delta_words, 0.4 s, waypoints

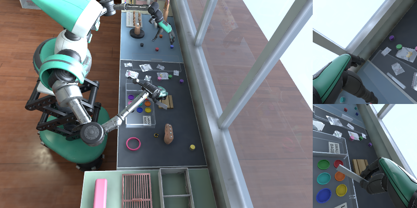R 137 972 797, 5 100 0, 58 -3 82, 0, tips 15 40 124, 24 53 126, 7 54 125, -10 42 56, -22 42 51. L 179 901 1272, 0 100 0, -97 0 25, 96, tips 15 12 123, 21 -106 124, 4 -106 125, -13 -107 122, -28 -104 102. Base. Camera 1827, 11 78 62, 99 -14 0

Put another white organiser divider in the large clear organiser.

R left 52 up 1 near 36 tipnear 1 ccw 25 tipright 1t501510497i499495498m499495498r500500500l501499501 L right 0 B500500500
